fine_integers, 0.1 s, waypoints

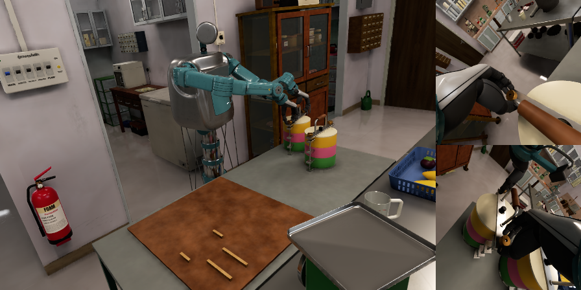R 545 -17 201, 0 0 -100, 56 83 0, 27, tips 15 26 124, 24 68 125, 7 68 125. L 564 181 201, 0 0 -100, -56 -83 0, 27, tips 16 -26 124, 23 -68 126, 6 -68 126. Base. Camera 986 -1461 714, -50 78 -38, 86 49 -11
54492,-1675,20073,-9240,-30006,-47,2717,1515,2561,12427,2386,6779,12535,659,6779,12503,56450,18056,20110,30013,-9170,0,2704,1550,-2592,12424,2345,-6760,12552,586,-6832,12553,0,0,0

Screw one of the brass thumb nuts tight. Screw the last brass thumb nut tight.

54518,-1665,20018,-9247,-30008,-39,1988,1515,3011,12428,2386,6329,12535,659,6379,12503,56480,18147,20060,29987,-9273,-45,2011,1550,-2992,12424,2345,-6310,12552,686,-6382,12554,-3,-62,-5
